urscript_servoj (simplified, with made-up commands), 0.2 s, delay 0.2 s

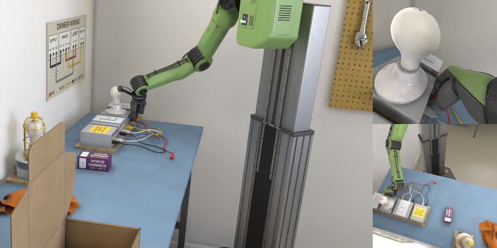R joints -6 35 71 -84 127, 281 -543 45, 8 -10 -99, -61 -80 3, 6, tips 13 34 124, 23 55 125, 7 55 125, -10 43 55. Torso joints 892. Base. Camera 1233 1361 701, -52 -80 -30, -85 52 9
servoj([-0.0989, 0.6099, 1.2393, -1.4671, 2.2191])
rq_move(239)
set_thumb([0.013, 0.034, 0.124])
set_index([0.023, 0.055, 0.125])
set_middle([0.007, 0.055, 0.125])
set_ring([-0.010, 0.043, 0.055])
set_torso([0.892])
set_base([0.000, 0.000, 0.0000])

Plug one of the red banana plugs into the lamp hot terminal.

servoj([-0.1270, 0.6145, 1.2885, -1.4761, 2.2378])
rq_move(255)
set_thumb([0.019, 0.060, 0.113])
set_index([0.021, 0.043, 0.120])
set_middle([0.005, 0.044, 0.119])
set_ring([-0.010, 0.042, 0.056])
set_base([0.000, 0.000, 0.0008])
